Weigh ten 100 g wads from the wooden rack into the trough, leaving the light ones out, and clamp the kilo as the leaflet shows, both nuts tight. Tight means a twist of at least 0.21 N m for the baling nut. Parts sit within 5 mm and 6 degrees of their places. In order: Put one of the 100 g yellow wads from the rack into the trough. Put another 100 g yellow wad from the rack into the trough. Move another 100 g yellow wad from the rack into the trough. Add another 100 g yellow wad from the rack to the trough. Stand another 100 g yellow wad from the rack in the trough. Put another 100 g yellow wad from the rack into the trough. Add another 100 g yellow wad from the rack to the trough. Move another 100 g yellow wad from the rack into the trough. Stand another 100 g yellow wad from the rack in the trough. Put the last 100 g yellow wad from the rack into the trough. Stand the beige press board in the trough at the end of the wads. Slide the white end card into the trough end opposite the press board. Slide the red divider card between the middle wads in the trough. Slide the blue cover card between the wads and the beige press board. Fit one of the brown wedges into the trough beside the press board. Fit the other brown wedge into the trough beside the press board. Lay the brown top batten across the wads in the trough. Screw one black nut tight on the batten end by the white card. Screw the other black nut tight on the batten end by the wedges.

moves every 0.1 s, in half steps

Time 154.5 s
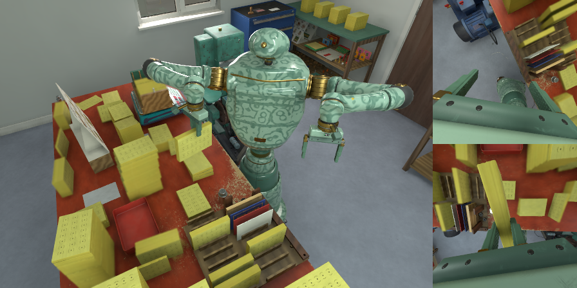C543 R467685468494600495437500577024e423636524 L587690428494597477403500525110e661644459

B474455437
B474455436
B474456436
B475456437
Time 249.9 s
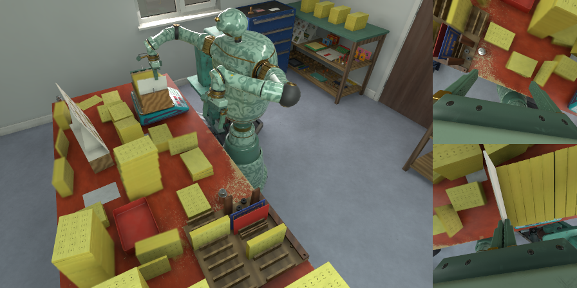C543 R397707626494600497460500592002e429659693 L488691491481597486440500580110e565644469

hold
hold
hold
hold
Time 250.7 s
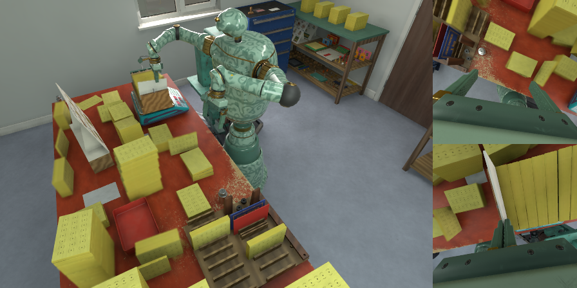C543 R397713626489599496460500592002e430661695 L488691491481597486440500580110e565644469

R506556500
R515536505
R521518507501500498500
R508508501505500487500
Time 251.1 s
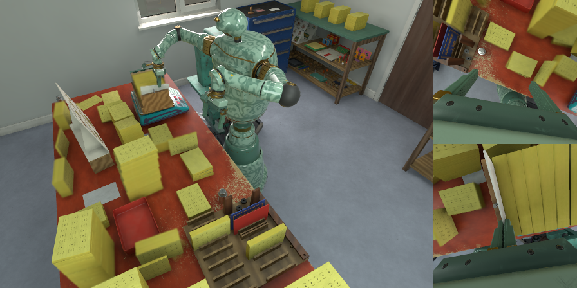C543 R399721627487599494460500592002e432663697 L488691491481597486440500580110e565644469

R491508495508500477500e466482465
R486516491510500478500e463478460
R488520492508500484500
R493520495504500489500
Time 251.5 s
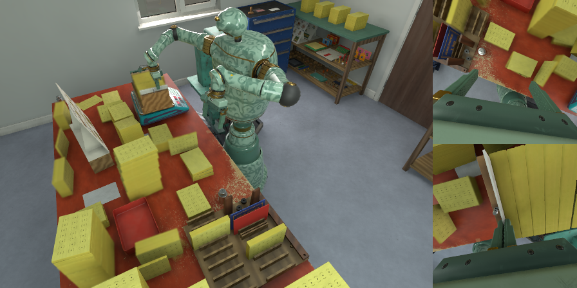C543 R396724626501600501460500592002e426660690 L488691491481597486440500580110e565643469

R497518497504500495511
R499510497
hold
hold
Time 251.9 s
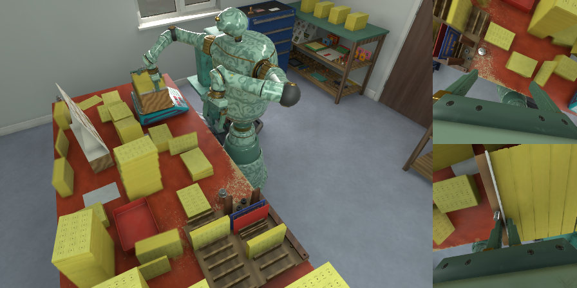C543 R396727625503600502460499592013e425660688 L488691491481597486440500580110e565643469

R499494502
R499468497
R499442489499502502500
R507438467498506506500
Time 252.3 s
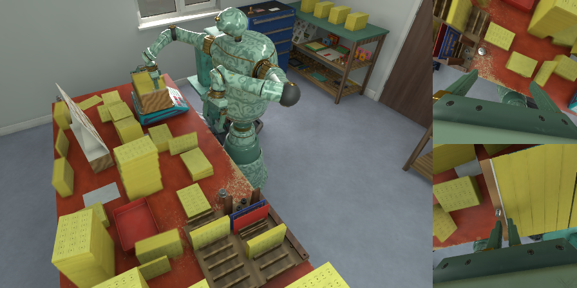C543 R396720624502600502461499592013e425658688 L488691491481597486440500580110e565643469

R517450445496510511500
R536468434496518518500
R554484436496526518500
R565492440496530518500e481470462
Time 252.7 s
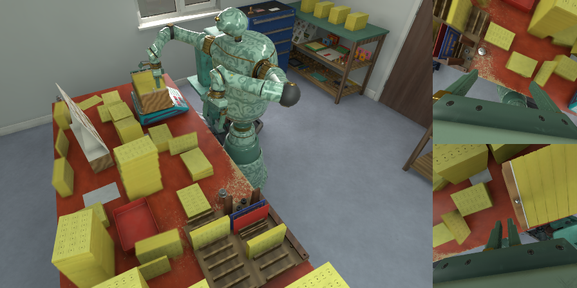C543 R403713611491600500473498596013e421654682 L488691491481597486440500580110e565643469

R566494443495532520500
R565492442493532519500
R559492446494528517500
R538496469497518509500
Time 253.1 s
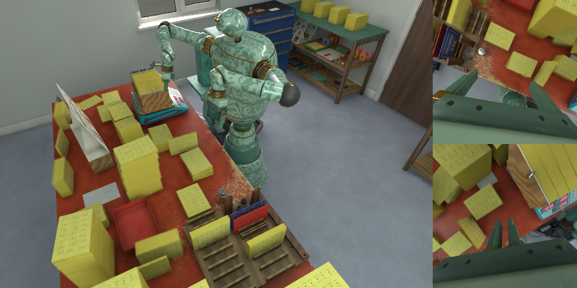C543 R416711598477597500496499600013e416645669 L488690491481597486440500580110e565644469

R514498490
hold
R499500502
hold
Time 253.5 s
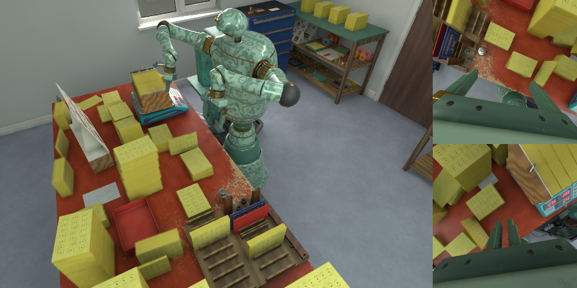C543 R418711597476597500499500600013e416644666 L488690491481597486440500580110e565644469

B502504505
B505510514
B508518525
B511526535
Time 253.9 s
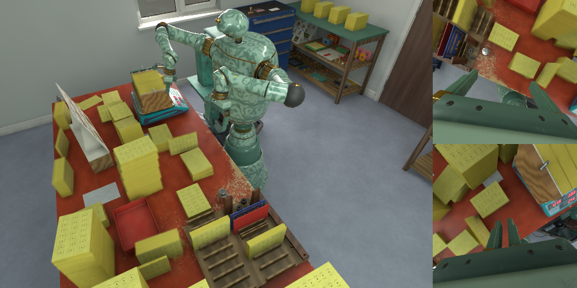C543 R419711588476597499495500600013e414644657 L493690485481597485437500578110e571644466

B514533544
B517538553
B519544561
B521550567
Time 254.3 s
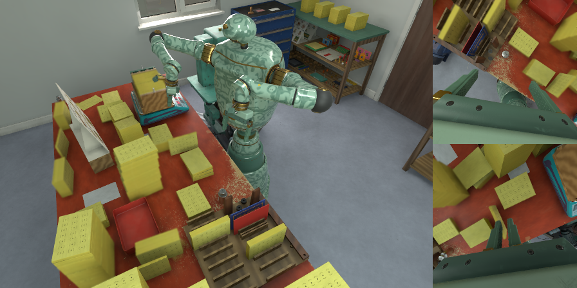C543 R425711559476597496482500598013e411644621 L513690466483597482427500569110e596644456

B522554572
B523557577
B524558579
B524559581
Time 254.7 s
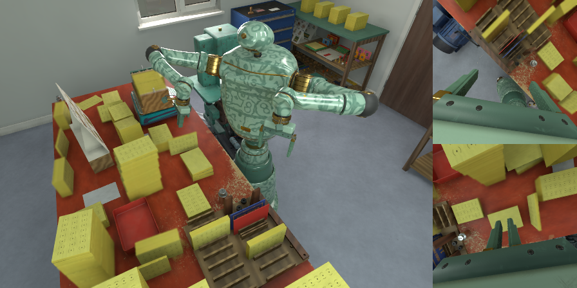C543 R448711505478597490458500591013e418644568 L556691437488597479412500548110e635644449

B524560580
B523559578
B522555575
B521552571
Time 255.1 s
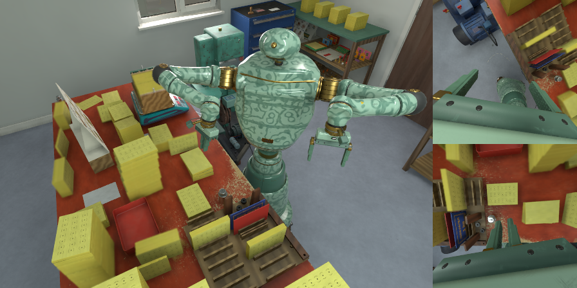C543 R482711462481597485438499578013e437644516 L602691421493597477404500526110e676644451

B520548565
B518542557
B516536549
B513530541
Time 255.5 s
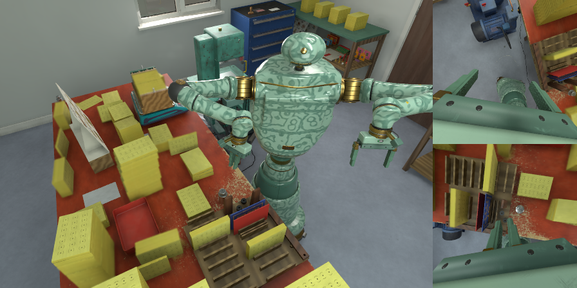C543 R512711435484597482425499566013e459644481 L638691416497597476400500509110e705644459

B510523531
B507515521
B504507510
hold
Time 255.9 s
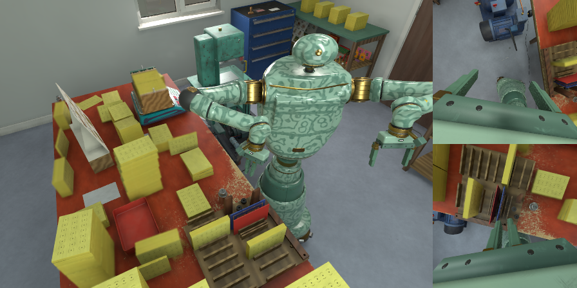C543 R525711427485597481421499561013e469644468 L652691416499597476400499502110e716644464

hold
hold
hold
hold
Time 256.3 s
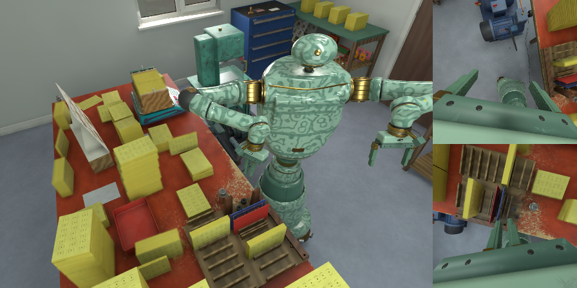C543 R525711427485597481421500561013e469644468 L652690417499597476400500502110e716644464

hold
hold
hold
hold
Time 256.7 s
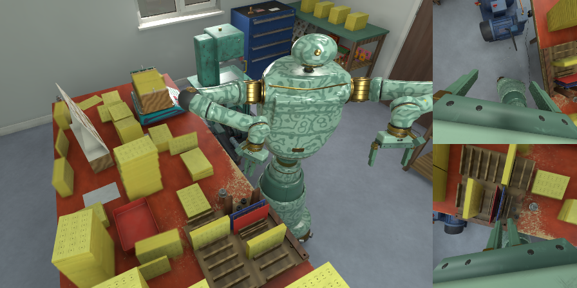C543 R525711427485597481421500561013e469644468 L652690417499597476400500502110e716644464

R507530486504512495506
R514562471508526490500
R517576464511530487500
R517576464509530486500
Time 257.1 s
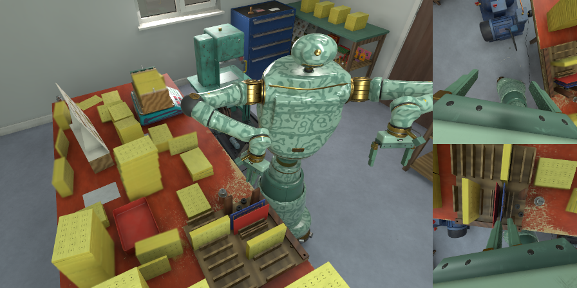C543 R527722422489599488431501572013e472649462 L652691416499597476400500502110e716644464

R516574465509532486500
R516574465509532486500
R517574464509530486500
R516570465508528488500
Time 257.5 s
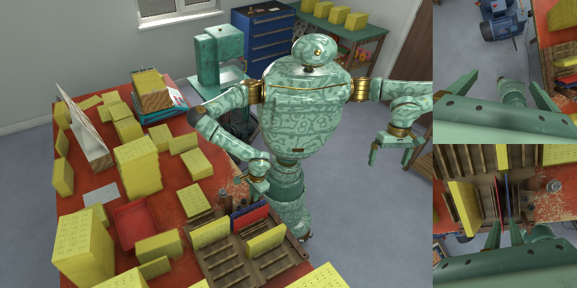C543 R531738414497600498449500586019e477657454 L652690417499597476400500502110e716644464

R512544479503518492500
hold
R500498500498502499500
hold
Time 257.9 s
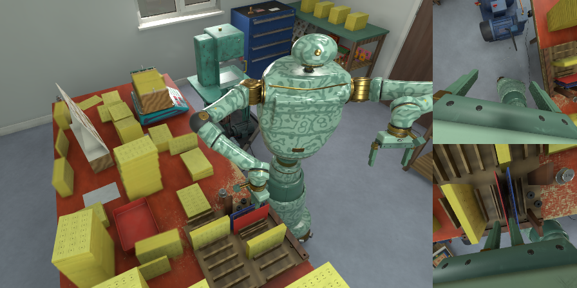C543 R532744411500600500456500590019e479661452 L652690417499597476400500502110e716644464

R500500500
hold
hold
R503538503
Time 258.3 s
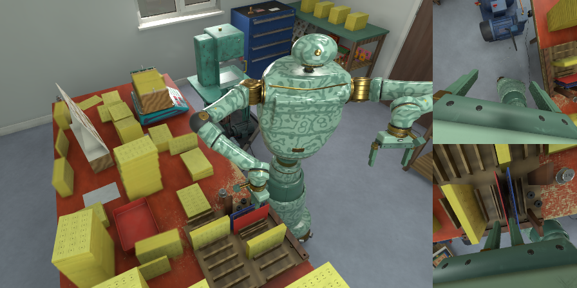C543 R532744411500600500457500590019e479661452 L652691416499597476400500502110e716644464

R505572504
R503572503
R501552503
R499528502
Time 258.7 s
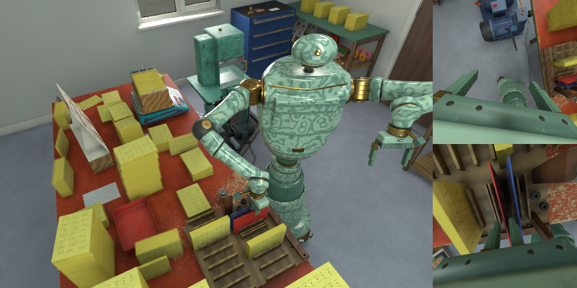C543 R533757412499600500457500590019e481668450 L652691416499597476400500502110e716644464

hold
hold
R500498500500500500481
hold
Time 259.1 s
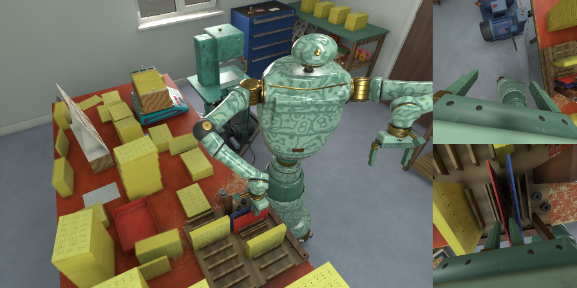C543 R532759412500600500457500590017e482669450 L652691416499597476400500502110e716644464

hold
hold
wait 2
R499494502
R499472502
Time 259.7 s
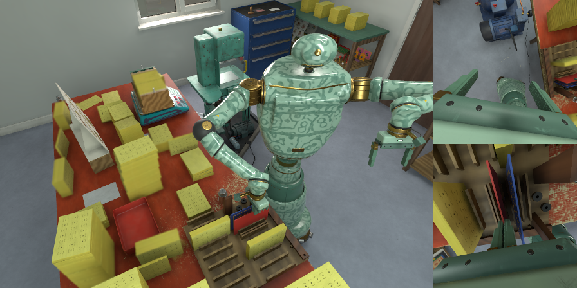C543 R533758412500600499456500590002e481669450 L652691416499597476400500502110e716644464

R499446502
R499428502
R499420502
R500406500
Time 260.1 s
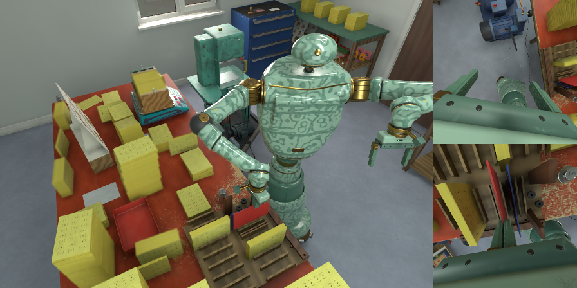C543 R532744412500600499457501590002e479661452 L652691417499597476400500502110e716644464

R502394501
R501392503
R498394506502498501500
R493402514499488502500
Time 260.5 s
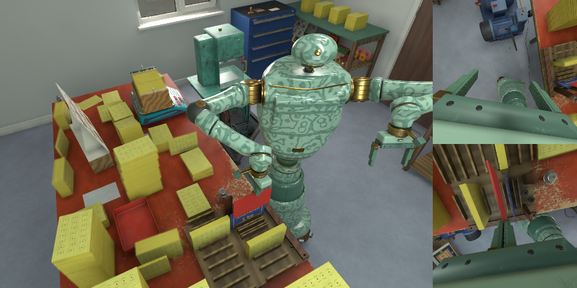C543 R532724412500600499456501590002e477649456 L652691417499597476400500502110e716644464

R487410525499476504500
R484418533499470504500
R482420538499468504500
R481422538498468506500
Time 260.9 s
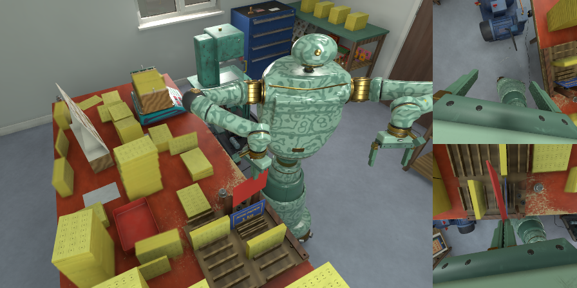C543 R529703419498600497439501579002e473642464 L652691417499597476400500502110e716644464

R481422538498468506500
R482422538498468506500
R483428536499470504500
R490454522499480502500
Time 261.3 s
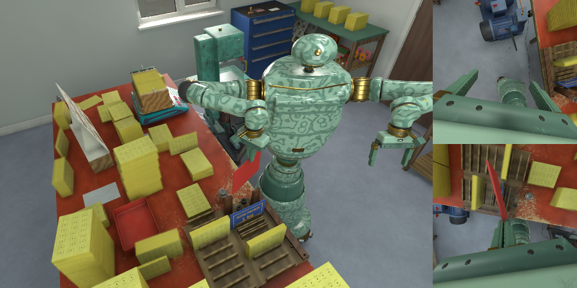C543 R526689426496600494424501565002e469636473 L652691417499597476400500502110e716644464

hold
R500498500
hold
hold
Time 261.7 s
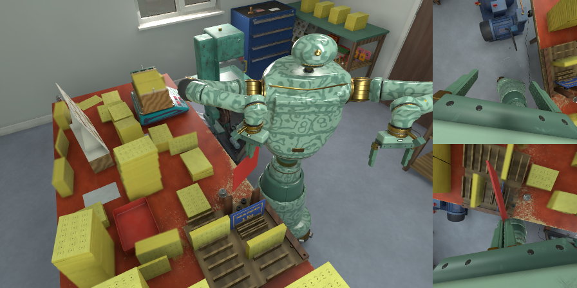C543 R525685427496600494420500560002e469636474 L652691416499597476400500502110e716644464

B498497495
B493491487
R495500502500500500500 B488485479
B484479471
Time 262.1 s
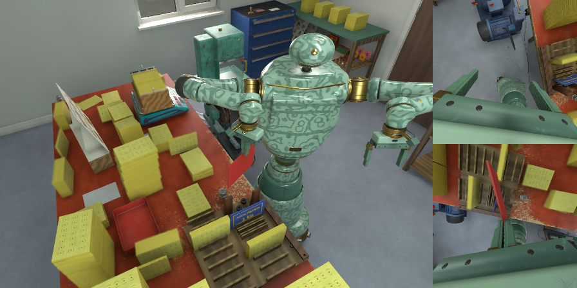C543 R519685433495600494422500563002e464636481 L645691417498597476400500506110e710644462

B480474463
R499500502 B477470457
B474467452
B472465449
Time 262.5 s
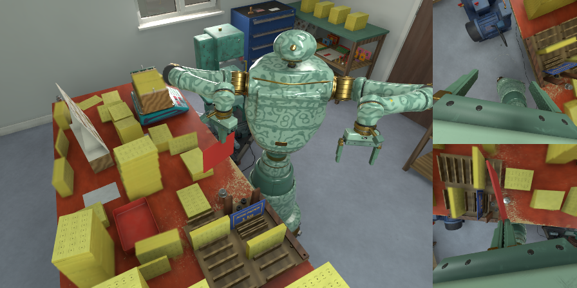C543 R496685453495600495431500572002e448636508 L619691422495597476402500518110e690644458

B470464447
B470464447
B472465449
B474467452
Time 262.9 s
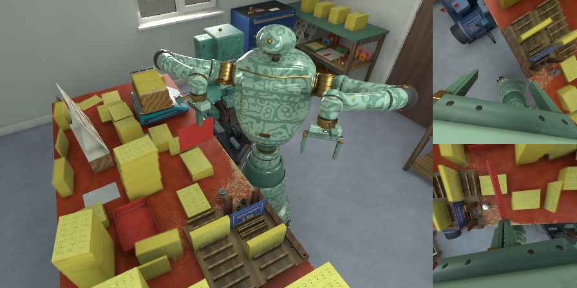C543 R471685483494600495443500582002e433636544 L588690433492597477406500534110e664644457

B476470456
B479474463
B484479471
B489485479
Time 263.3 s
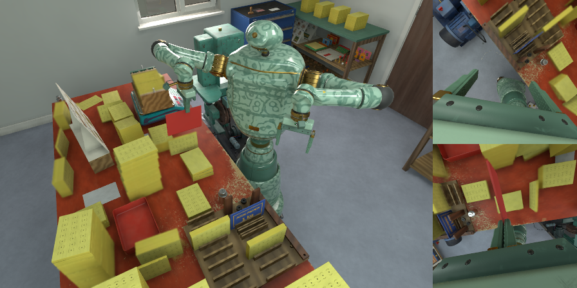C543 R457685507494600496453501588002e426636572 L568690444489597478410500544110e646644459

B493491487
B497496494
B499494493
B498486485
